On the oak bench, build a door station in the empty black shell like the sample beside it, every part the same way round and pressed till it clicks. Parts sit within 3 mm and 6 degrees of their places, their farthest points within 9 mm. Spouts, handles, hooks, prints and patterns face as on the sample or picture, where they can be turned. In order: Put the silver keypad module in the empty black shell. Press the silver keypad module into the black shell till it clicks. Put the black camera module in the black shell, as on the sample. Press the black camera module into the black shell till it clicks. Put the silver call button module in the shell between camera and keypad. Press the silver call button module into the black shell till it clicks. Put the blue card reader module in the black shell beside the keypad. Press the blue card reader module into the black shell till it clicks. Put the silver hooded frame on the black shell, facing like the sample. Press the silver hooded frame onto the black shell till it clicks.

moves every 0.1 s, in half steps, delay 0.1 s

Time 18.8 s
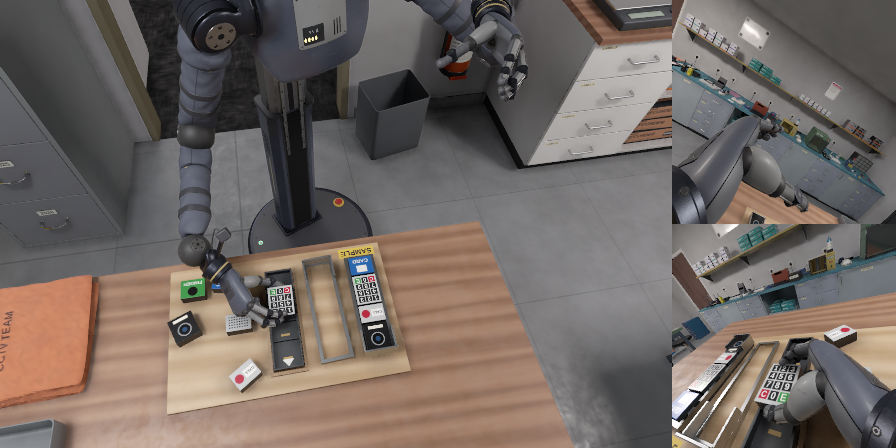C557 R469739353582556509516492402065t517505625i524582625m506588625r490543556l478542551e414703450 L555614398432523430434523572096t515512623i521394624m504394625r487393622l472396602e601670494

hold
hold
hold
Rt498510500i499498500m500492499
R500504502t499503500i500499500m500497500
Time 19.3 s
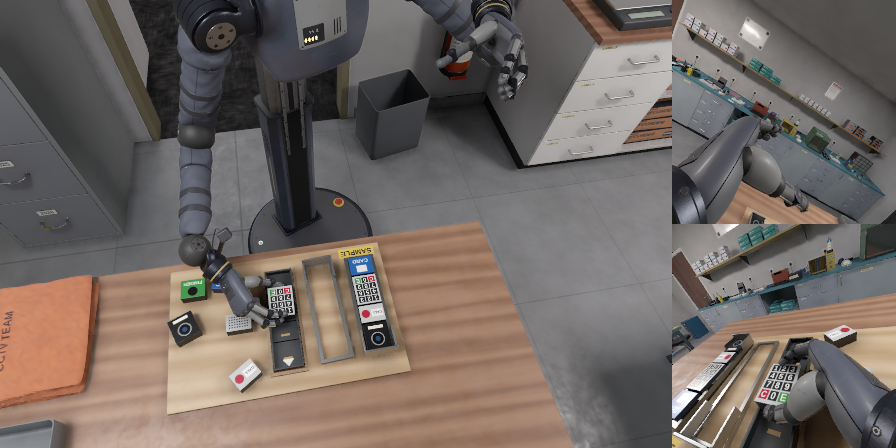C557 R469740353582557509516491402065t516505625i524582625m506589625r490543556l478542550e414703449 L555614398432523430434523572096t515512623i521394624m504394625r487393622l472396602e601670494

R500502502t500499500i500501500m500501500
R500500500t500498500i500503500m500502500
R500498500t500497500i500504500m500503500
R500494502500500502500t500496500i500505500m500504500
R502486502502500514500t500495500i500510500m500505500r500498504l501498504
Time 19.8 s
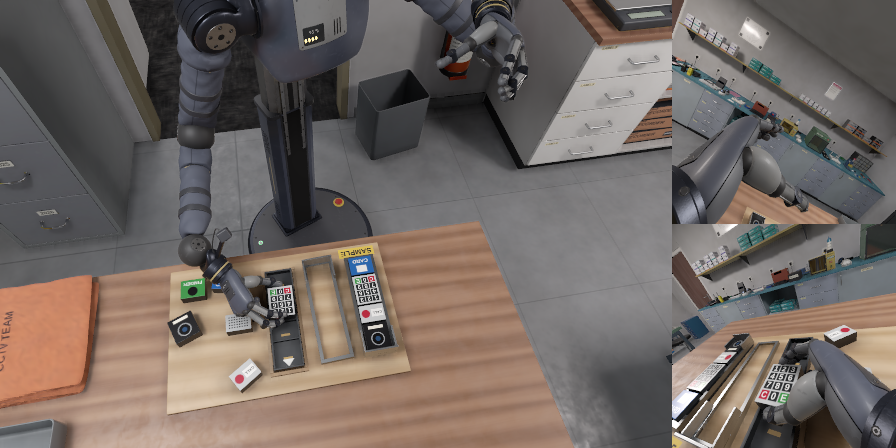C557 R469739353582557509516492402073t516501625i524586625m506592625r490543556l478542551e413703450 L555614398432523430434523572096t515512623i521394624m504394625r487393622l472396602e601670494

R506478501505500525500t499497500i500509500m500503500r500499503l501499503
R506476503506500531500r500498507l501498506
R505480503504500532500r500499504
R502488502503500520500r500500504l500499502
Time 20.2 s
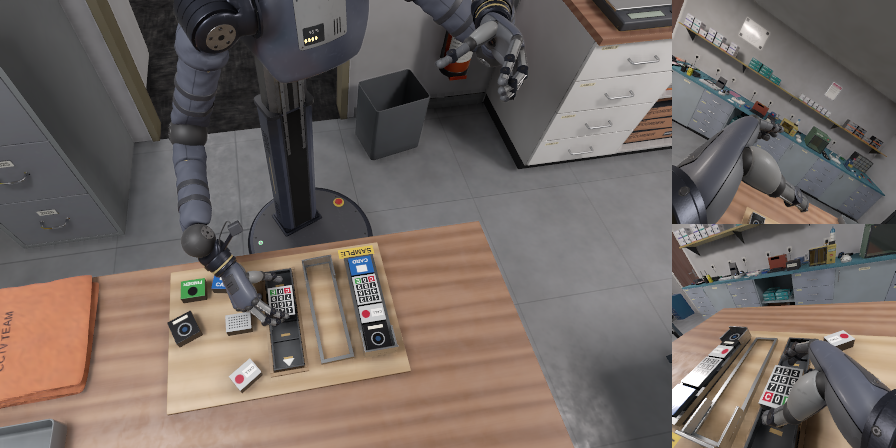C557 R470735354568573511517499401082t515498625i524595625m506595625r490541562l479539556e409702448 L555614398432523430434523572096t515512623i521394624m504394625r487393622l472396602e601670494

Rr500500502l500500502
Rr500500502
hold
Rr500500502l500500502
Rr500499501
Rr500499501
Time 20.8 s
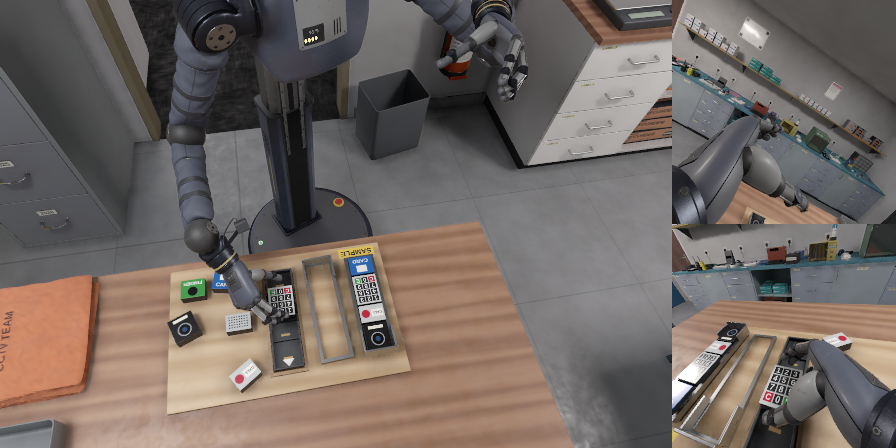C557 R470735354566574512517500401082t515498625i524595625m506595625r490540566l478539560e408701448 L555614398432523430434523572096t515512623i521394624m504394625r487393622l472396602e601670494

hold
R500502500
hold
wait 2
R502500500496500517500t500508500i500492500m500492500
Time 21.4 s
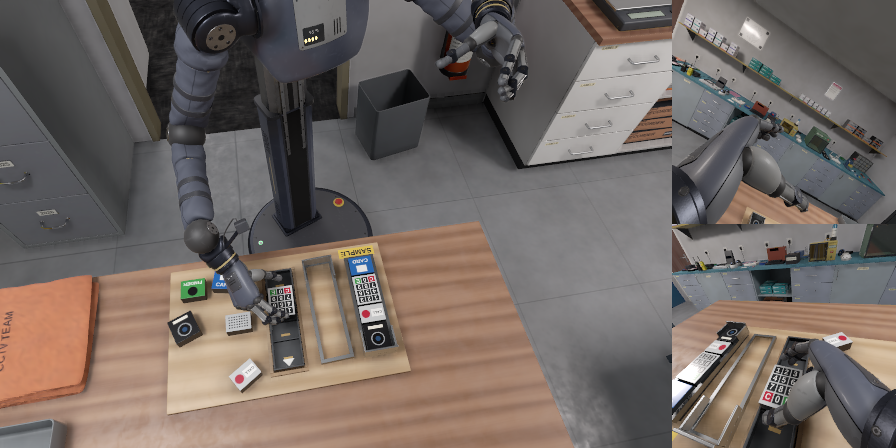C557 R470735354566574512517500401082t515498625i524595625m506595625r490540566l478539560e408701448 L555614398432523430434523572096t515512623i521394624m504394625r487393622l472396602e601670494

R504500501494500531500t500512500i500488500m500488500
R504498501494500533500i500489500m500488500
R504498501496500527500t500510500i500489500m500489500
R504498501495502525500t499503500i500495500m500500499
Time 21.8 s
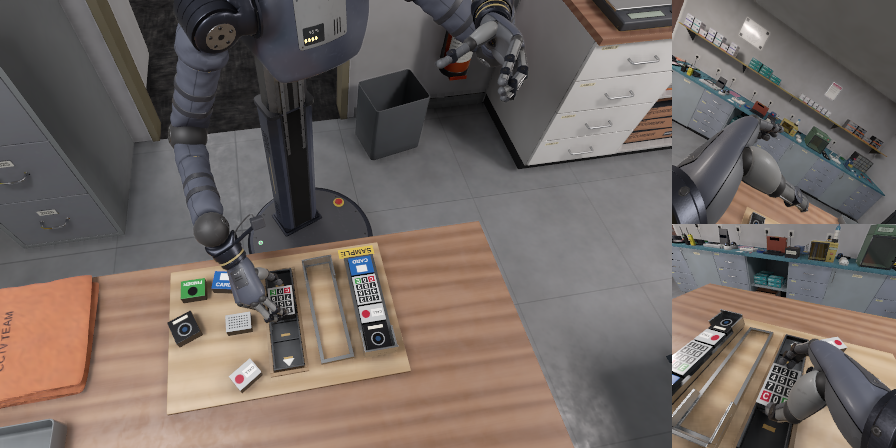C557 R470735354548587508517500401058t515510625i524582626m507585626r490540566l478539560e410702447 L555614398432523430434523572096t515512623i521394624m504394625r487393622l472396602e601670494

R502500502497502525500t500503500i500495500
R502500502497500523500t500503500
R502500502497498523500m500501500
R504498499495500523500t500500499m500499501
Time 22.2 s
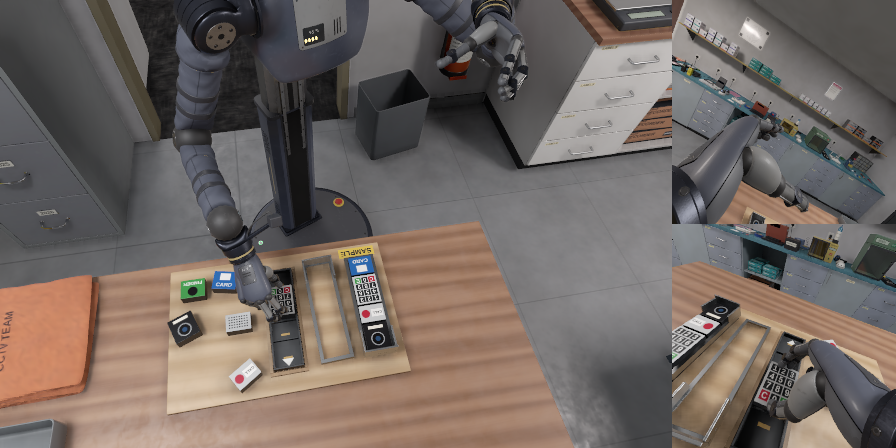C557 R470736354532594506517500401052t515514625i524577626m507586625r490540566l478539560e413703445 L555614398432523430434523572096t515512623i521394624m504394625r487393622l472396602e601670494

R504500499495500523500t500508499i499495499m500494500r500500499l501500499
R506502501496500527500t501518497i499491498m500489498r500500497l501500497
R506502501494500533500t500501500i500501500m500499500r500500501l501500500
R505500503496500531500t500503500i500499500m499496499r499500500l500499500
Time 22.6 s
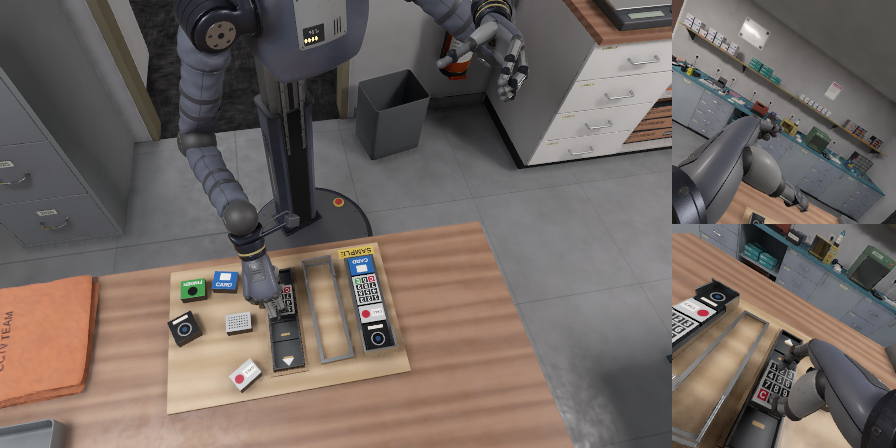C557 R470736353513599501517499401036t516526623i523571624m507583625r490540564l479539558e417704443 L555614398432523430434523572096t515512623i521394624m504394625r487393622l472396602e601670494

R503502504498500527500t499491501i501506501m499493500r500500502l500500502
R502508502498500516500m499490500
R500516502m500492500
R498520500t500496500
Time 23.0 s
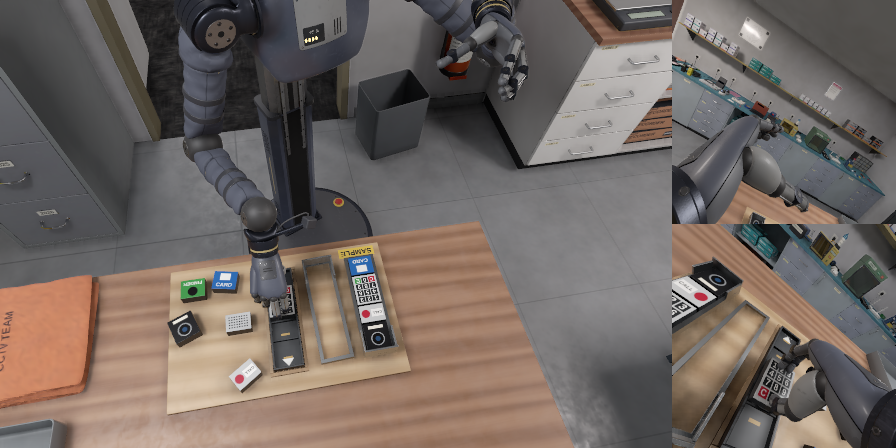C557 R470737353500600499517499401042t515519624i524576625m506577625r490540566l479539560e419705441 L555614398432522430434523572096t515512623i521394624m504394625r487393622l472396602e601670494

R498528502t499496501i500502500
R498536502t499496501m500499501
R497544505m500500501
R499542504
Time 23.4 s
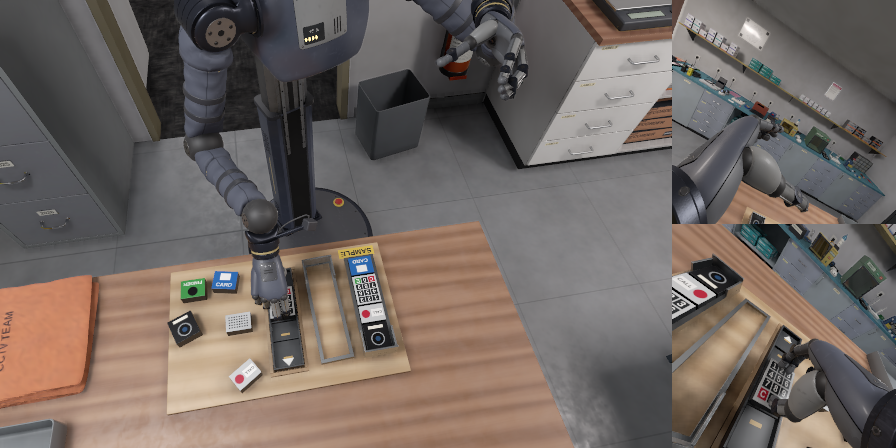C557 R470738353500600499516499401043t515518624i524577625m506575625r490540566l479539560e420705441 L555614399432522430434524572096t515512623i521394624m504394625r487393622l472396602e601670494

R497548505t500496502m500501501
R497550505t500496502m500502501
Ri500501501 L500502488
Rt500495501m501502501
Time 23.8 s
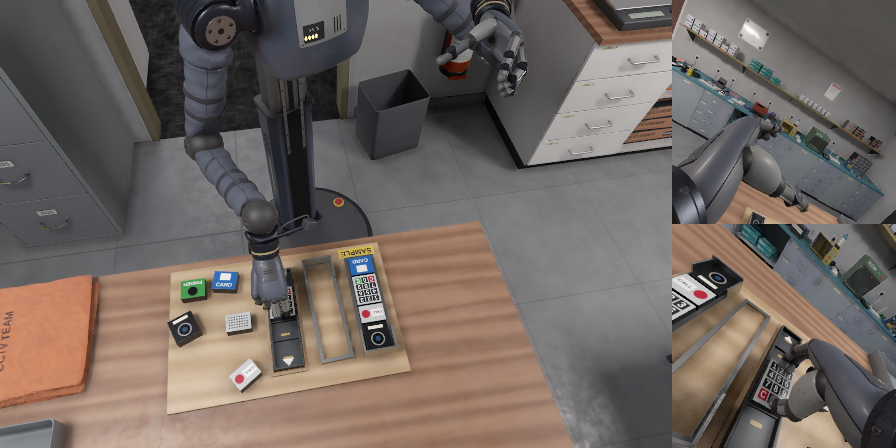C557 R471738353500600500516500401043t514518624i524577625m506575625r490540566l479539560e420705441 L555614399432522430434524572096t515512623i521394624m504394625r487393622l472396602e601670495

Rm501503501
Rt501495501
Rt501495501i500501500
R497544506t501492501i500503500m501506501
R497516506m501507501
R497488505t501491501i500503500
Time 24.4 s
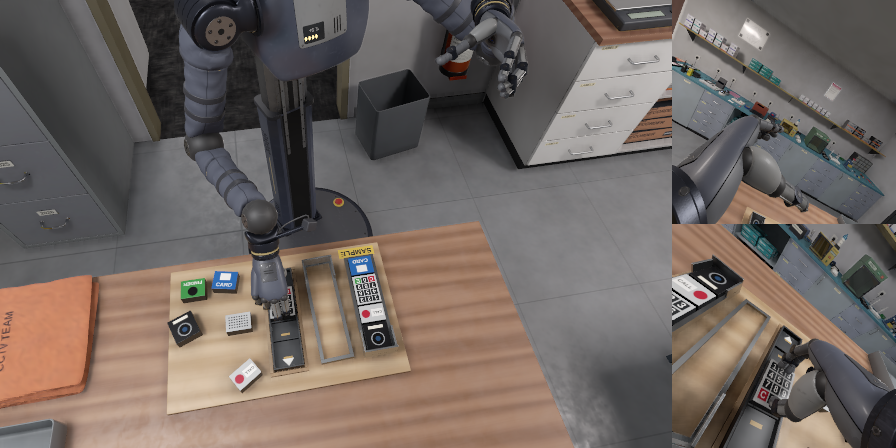C557 R471738353500600500517500401044t515518624i524578625m507577625r490540566l479539560e420705441 L555614399432522430434524572096t515512623i521394624m504394625r487393622l472396602e601670495

R496482503t501492501i500502500m500506501
R498486500t500502500i500501500m499501500
Rt500505499i500499500m499498499
Rm500497499
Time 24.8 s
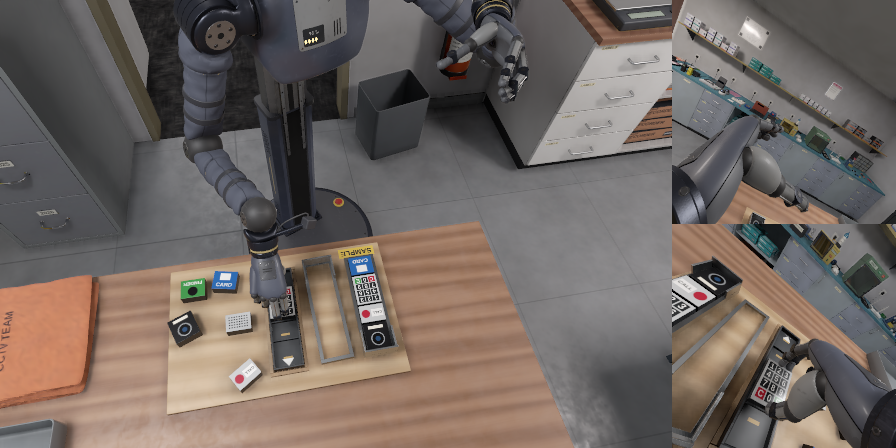C557 R470736354500600500517500401056t515510625i524581625m506583626r490540566l479539560e419705441 L555614398432523430434523572096t515512623i521394624m504394625r487393622l472396602e601670494

hold
hold
Rm500499500
hold
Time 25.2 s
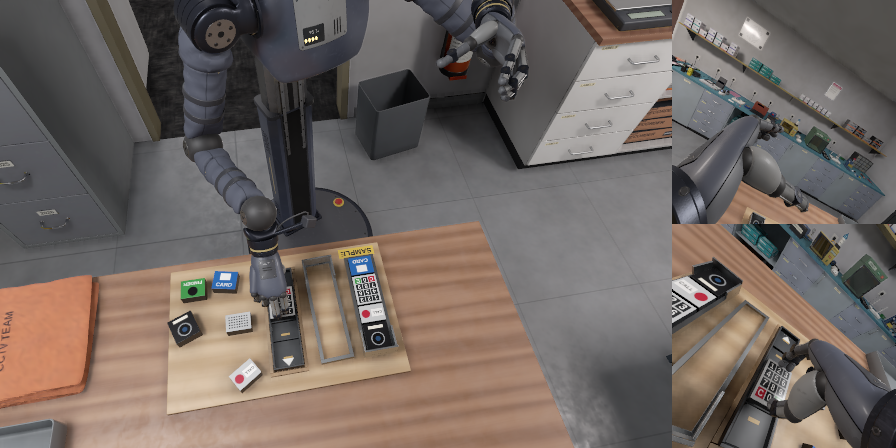C557 R470736354500600500517500401050t515514624i524579625m507580625r490540566l479539560e419705441 L555614398432523430434523572096t515512623i521394624m504394625r487393622l472396602e601670494

R500492502t500491500i500509500m500508500
R500482500t500489500i500510500m500510500
R489476495499506496500
R473474492501516490500
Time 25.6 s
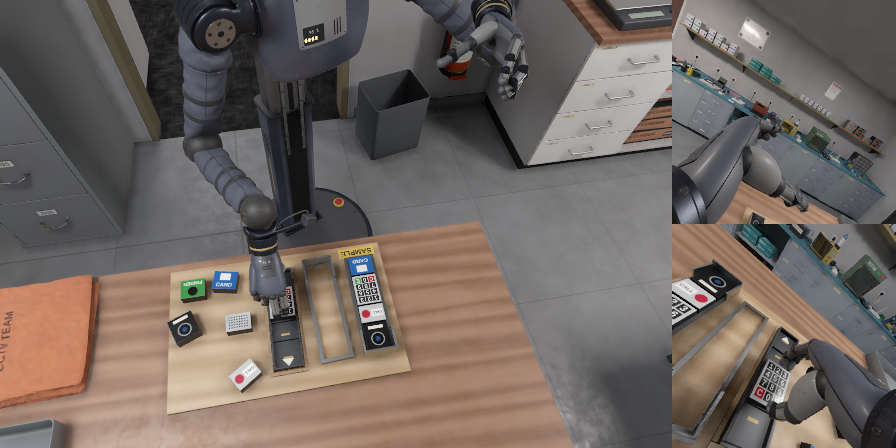C557 R470733354500600500516500401066t515506624i524588626m507587625r490540566l479539560e419704441 L555614398432523430434523572096t515512623i521394624m504394625r487393622l472396602e601670494

R458482490502524486500
R448492489502530482500
R444498487499532480500
R444502487497532480500
